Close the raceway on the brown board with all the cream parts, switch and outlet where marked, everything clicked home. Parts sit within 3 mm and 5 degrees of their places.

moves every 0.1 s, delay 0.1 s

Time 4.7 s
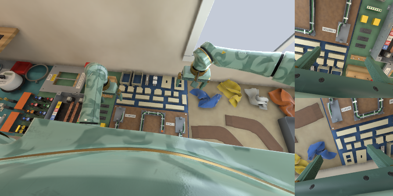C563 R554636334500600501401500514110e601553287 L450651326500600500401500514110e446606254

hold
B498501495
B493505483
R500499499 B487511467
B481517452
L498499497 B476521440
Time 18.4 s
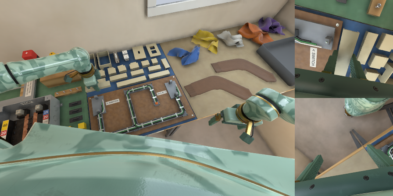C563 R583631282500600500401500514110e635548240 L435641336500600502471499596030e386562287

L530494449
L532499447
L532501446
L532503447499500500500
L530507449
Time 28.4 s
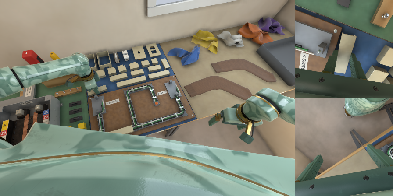C563 R583631282500600500401500514110e635548240 L430649338500600500460500592030e389566286

L501466498500502499500
L501473488500511500500
L502482476499522500500
L503490465499532500500
L503494460499537500500
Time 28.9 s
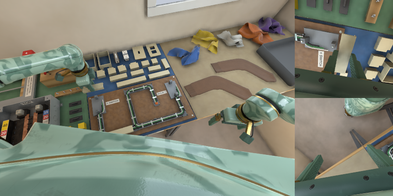C563 R583631282500600500401500514110e635548240 L431636331500600500481500598030e382558284

L504497458500540500500
L504499457499540500500
L504500457499540500500
L504500457499540500500
L504501458500540500500
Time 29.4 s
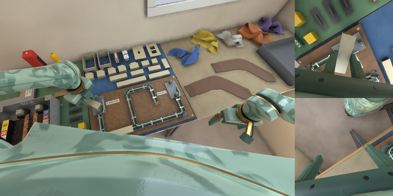C563 R583631282500600500401500514110e635548240 L432634309500600500551500586030e375554275

L503502458500539500500
L503503462499535500500
L503505468499530500500
L502509476499523500500
L501511483500516499500
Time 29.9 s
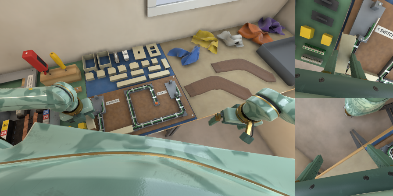C563 R583631282500600500401500514110e635548240 L434636290500600500592500539030e371553269

L501507491500508499500
L500502497
hold
hold
hold
L511501504498500500500
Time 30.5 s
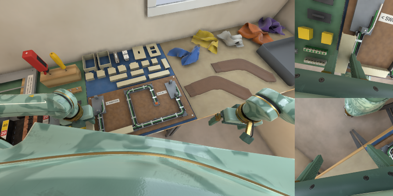C563 R583631282500600500401500514110e635548240 L434639287500600500596500529030e371553267

L521503507497500500500
R500500500 L523510507497500500500
L517517505498500499500
L509516502
L502510501
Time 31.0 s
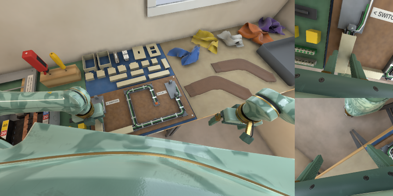C563 R583631282500600500401500514110e635548240 L443644289501600495596500529030e377561273

L499505502500500500500
L499503503
L500505501502500501500
L500509500504500501500
L500512499504500501500
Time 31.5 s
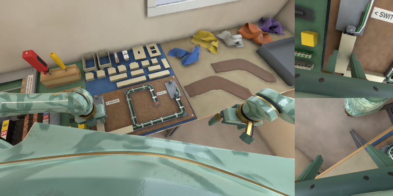C563 R583631282500600500401500514110e635548240 L443648290500600497596501529030e378564273

L500512499503500501500
L500511499
L500511499
L500511500
L500510500
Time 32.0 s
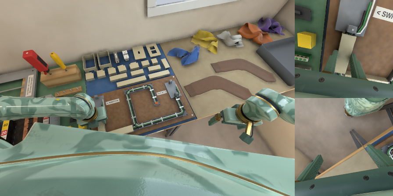C563 R583631283500600500401500514110e634548241 L443651290499600501596501529030e379566273

L500504500
L500499500
L500498500
L500497500
hold
hold
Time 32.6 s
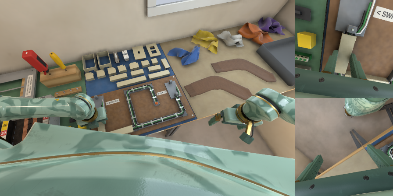C563 R583631282500600500401500514110e635548240 L443650290499600501596501529030e379566272

L500498500500500500511
hold
hold
L500498499
L500494499
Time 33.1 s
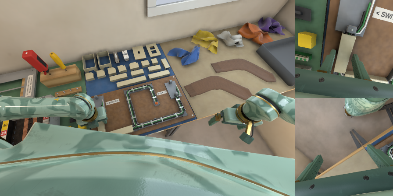C563 R583631282500600500401500514110e635548240 L443650290499600501596501529041e379566273

L499489501
L497479509
L493472519499500500517
L487475534
L482484545
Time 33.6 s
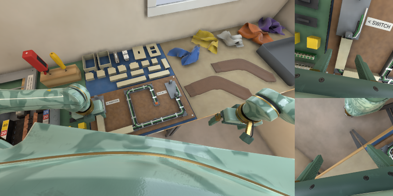C563 R583631282500600500401500514110e635548240 L441640295499600500596501529058e377561274

L479492552
L478497554
L478500555
L478500555
L478502555e512501518
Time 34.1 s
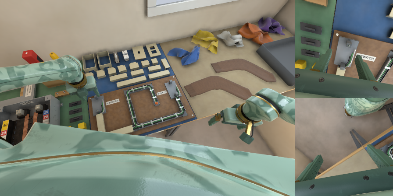C563 R583631282500600500401500514110e635548240 L430638323499600500596501529058e378556279

L478505554
L478508554
L479509552
L481511547
L484512540501501500500
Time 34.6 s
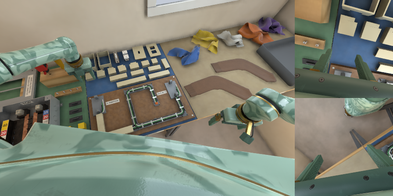C563 R583631282500600500401500514110e635548240 L419641351500600499596500529058e387559289

L489514528
L492513518
L496509509
hold
hold
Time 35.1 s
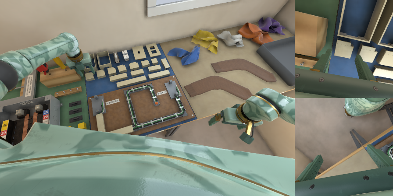C563 R583631282500600500401500514110e635548240 L414646363500600500596500528058e399564297

hold
hold
L499505499
L499510499500499500500
L500512500
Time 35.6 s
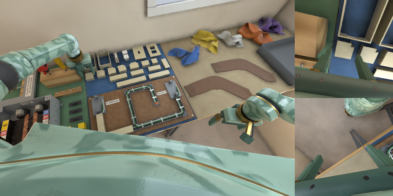C563 R583631282500600500401500514110e635548240 L414648363500600500596500528058e399564297

L501510500
L500507499
hold
L500501500
L500500500500500500480
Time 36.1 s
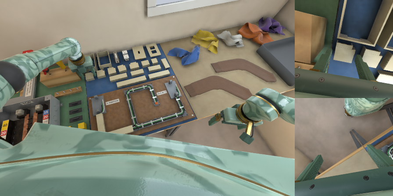C563 R583631282500600500401500514110e635548240 L414652363500600500596500529058e402567298

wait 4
L500500500500500500490
hold
hold
hold
L500496500
L500491498
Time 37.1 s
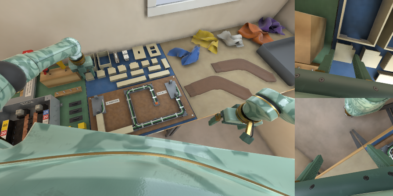C563 R583631282500600500401500514110e635548240 L414652363500600500596500529045e402567298

L505483488
L510476475
L515472460
L519471450
L521473446
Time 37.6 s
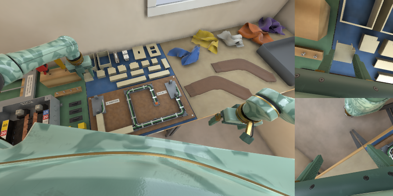C563 R583631282500600500401500514110e635548240 L418642353500600501596500529045e390562291

L522476444e474480479
L523485443
L523495441
L523500440
L524500440
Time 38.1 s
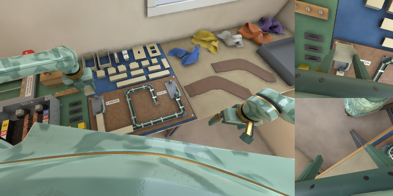C563 R583631282500600500401500514110e635548240 L429633324500600501596500529045e377553280

L524500440
L524501439
L523504441
L523509443
L520513450
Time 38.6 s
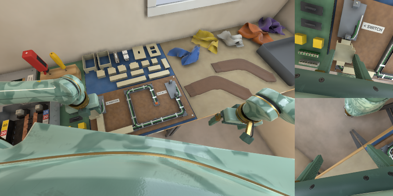C563 R583631282500600500401500514110e635548240 L441634293500600500596500529045e375556274

L516516458
L511517470
L508515480
L504509490
hold
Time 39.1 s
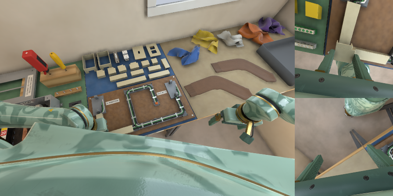C563 R583631282500600500401500514110e635548240 L449642274500600500596500529045e379567271

hold
hold
L500503501
L500505501
L500507500
L500508499
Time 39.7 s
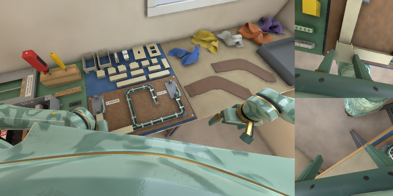C563 R583631282500600500401500514110e635548240 L449644273500600500596500529045e380568271

L499509499
L499510500
L500510500
L500510500
L500509500
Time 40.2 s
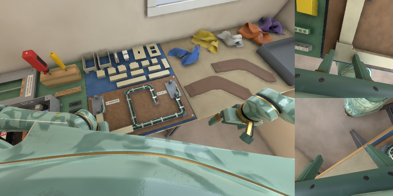C563 R583631282500600500401500514110e635548240 L449649273500600500596500529045e381570271

L500512500
L499512500
L499511500
L499505500
L499500500
L499498500
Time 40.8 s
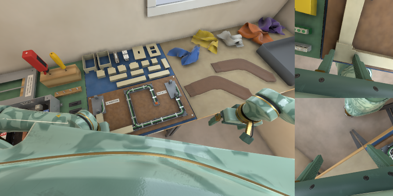C563 R583631282500600500401500514110e634548240 L449649273500600500596500529045e381570271

hold
hold
L500499500500500500512
hold
hold
L500498500
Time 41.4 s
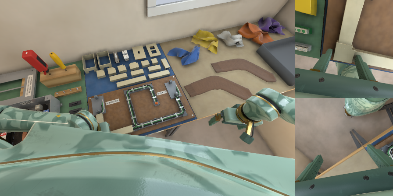C563 R583631282500600500401500514110e635548240 L449649273500600500596500529057e381570271

L500494500
L499490501500498500500
L494486508500492500500
L488485516500484500481
L483485523500477500500
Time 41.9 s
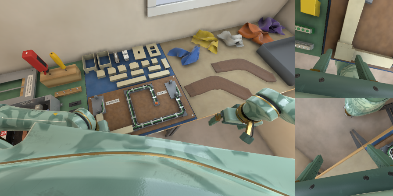C563 R583631282500600500401500514110e635548240 L448645275500600500594500533057e379568271

L480486527500474500500
L481488526500475500500
L483491523500479500500
L487495517500484500500
L491499512500488500500
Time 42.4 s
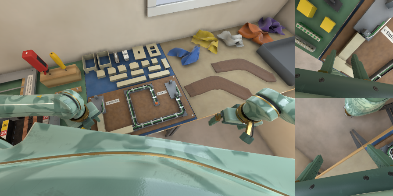C563 R583631282500600500401500514110e635548240 L439638287500600500572500569038e374557270

L495500507500493500500
hold
L500500500
hold
hold
hold
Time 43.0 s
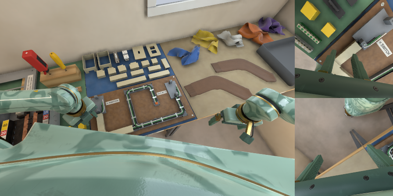C563 R583631282500600500401500514110e635548240 L436638291500600500564500577038e373556269

B501500496
B502499484
B504498467
B506497452
B508496440
B509496433
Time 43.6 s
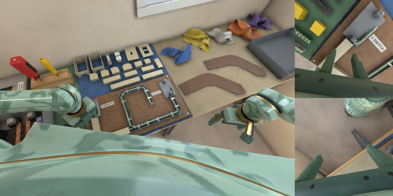C563 R583631282500600500401500514110e635548240 L437638291500600500564500577038e373556269

B509496431
B509496434
B508497442
B506498455
B504498472
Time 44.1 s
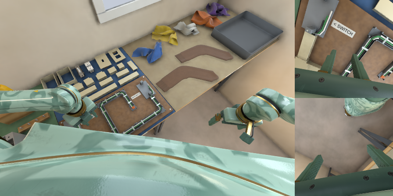C563 R583631282500600500401500514110e635548240 L436638290500600500564500577038e373556269

B502499489
hold
hold
hold
hold
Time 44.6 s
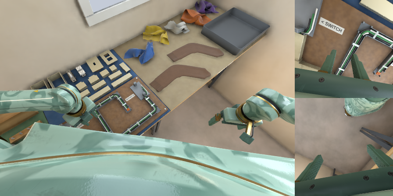C563 R583631282500600500401500514110e635548240 L436638291500600500564500577038e373556269

L499499502500498500500
L492496511500489500500
L483494522500479500500
L476497531500469500500
L473502537500464500500
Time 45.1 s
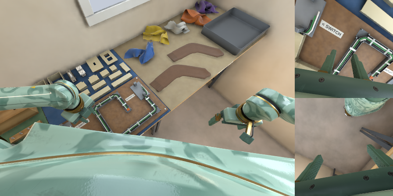C563 R583631282500600500401500514110e635548240 L433637295500600500551500586038e372553269

L471505539500461500500
L470507540501461500500
L470509540501461501500
L471510538501462501500
L474511534501466500500
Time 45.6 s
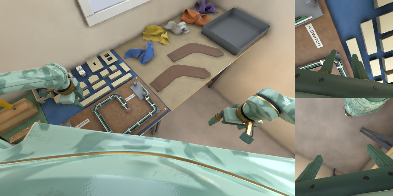C563 R583631282500600500401500514110e635548240 L418640315500600500484500599038e372552270

L478512529500471500500
L484512522500478501500
L489512515501485501500
L494508508501492500500
hold
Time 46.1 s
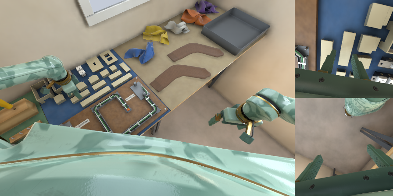C563 R583631282500600500401500514110e635548240 L408646329500600500440500580038e376557274

hold
hold
hold
hold
L500507499
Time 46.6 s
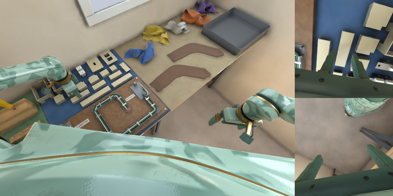C563 R583631282500600500401500514110e635548240 L407647330500600500438500579038e376557275

L500514499
L501517499
L500515499500501501500
L500510500
L500505500500500500485
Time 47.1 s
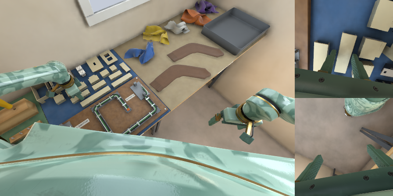C563 R583631282500600500401500514110e635548240 L407654330500600500439500579038e378560276

hold
hold
hold
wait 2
L500496500500500500490
L502490500
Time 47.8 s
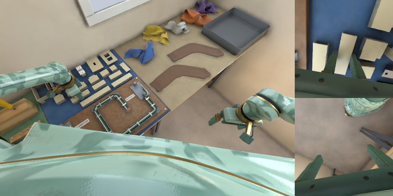C563 R583631282500600500401500514110e635548240 L407655330500600500439500579030e378561276

L511480499
L523474498
L540476497
L552483496
L553491496
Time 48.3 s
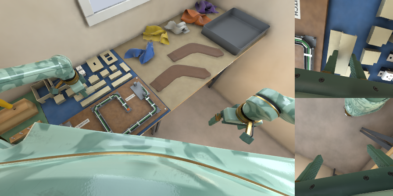C563 R583631282500600500401500514110e635548240 L420644329500600500439500579030e378559277

L546496497
L534503497
L522508498e512508510
L511507499
hold
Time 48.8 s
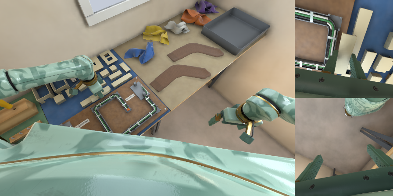C563 R583631282500600500401500514110e635548240 L438645328499600500439500579030e386564284

hold
hold
hold
L507500491502500498500
L514500483503500496500
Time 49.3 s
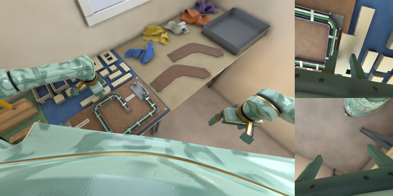C563 R583631282500600500401500514110e635548240 L439645327500600500439500579030e386565285

L514500482503500497500
L511500487501500497500
L506504493
L502506497
L499504498
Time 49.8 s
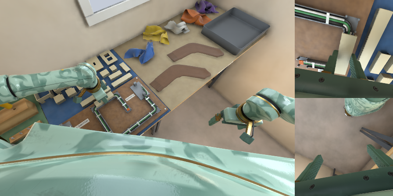C563 R583631282500600500401500514110e635548240 L444646321505600503439501579030e385566282

L497502498
L498505499499500502500
L500510500498500504500
L501513500498500504500
L500512500499500502500
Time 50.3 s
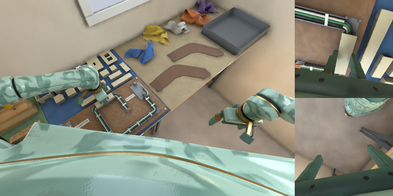C563 R583631282500600500401500514110e635548240 L444650320501600501439500579030e386568282

L500511499499500501500
L499511499
L499511499
L499510499
L499504499
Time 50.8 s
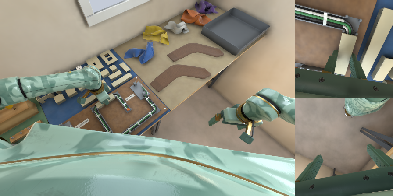C563 R583631283500600500401500514110e634548241 L444652321500600500439500579030e388569284

L499499499
L500498499
hold
L500497499
hold
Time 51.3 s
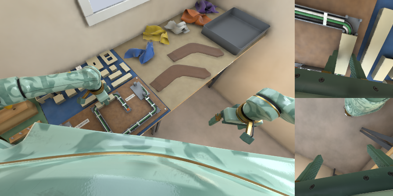C563 R583631282500600500401500514110e635548240 L444651321500600500439500579030e388569283

L500498499500500500511
hold
hold
hold
L500498501
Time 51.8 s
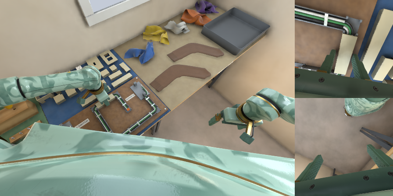C563 R583631282500600500401500514110e635548240 L444651320500600500439500579041e388569283

L500491500
L500483502
L502480514
L505481529500501500497
L508488545500501500497
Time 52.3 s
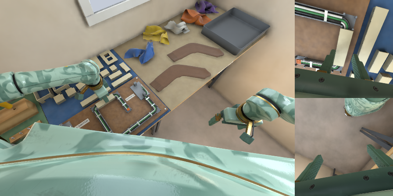C563 R583631282500600500401500514110e635548240 L445644325500600500439500579039e388567285

L510494555500501500500
L511498559500501500500
L510501558
L509504552501501500500
L508507544501501500500
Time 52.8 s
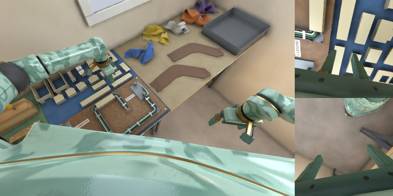C563 R583631282500600500401500514110e635548240 L450642353500600499440501580038e403568298

L506510532
L504511522
L502507511
hold
L499500500
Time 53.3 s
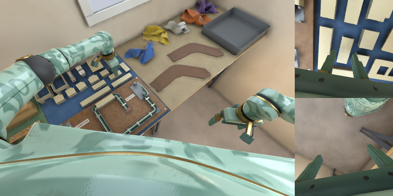C563 R583631282500600500401500514110e635548240 L452646366500600500441500581038e420569305

hold
hold
hold
L500508500500501500500
L499515500
L499517500
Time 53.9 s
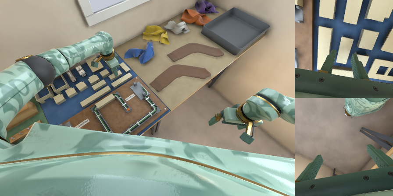C563 R583631282500600500401500514110e635548240 L452648366500600500441500581038e420569305

L499514500
L500510499
L500505499500500500485
L500502500
hold
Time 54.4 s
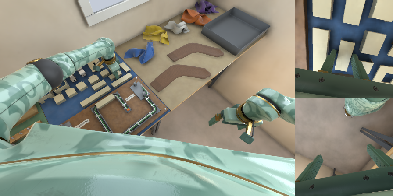C563 R583631282500600500401500514110e635548240 L452654366500600500442500581030e425572304

hold
hold
L500500500500500500490
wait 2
L500491500
L501481498500501500500
L507473491500507500500
